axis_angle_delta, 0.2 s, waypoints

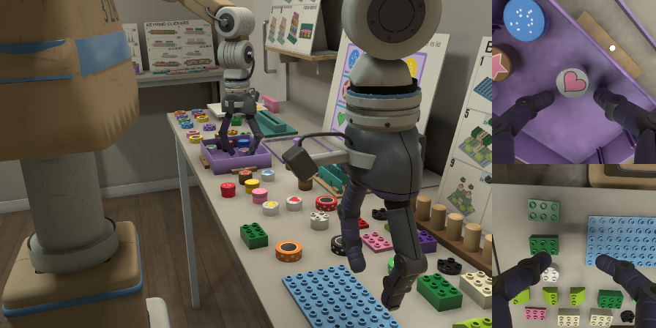R 312 -330 118, 0 0 -100, 0 100 0, 43, tips 0 -30 146, 0 29 146. L 364 386 23, 0 0 -100, 70 -71 0, 38, tips 0 27 146, 0 -27 147. Base. Camera 111 -656 363, 23 91 -33, 96 -26 -5

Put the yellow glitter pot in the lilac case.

right position: 0.0 0.0 0.0; rotation: 0.39 -0.91 0.14 0.1; gripper: 4.3; thumb: 0.0 0.1 -0.1; index: 0.0 0.0 0.0
left position: -0.6 -0.6 0.0; rotation: -0.25 0.93 0.27 0.1; gripper: 3.8; thumb: 0.0 0.0 0.0; index: 0.0 0.0 0.0
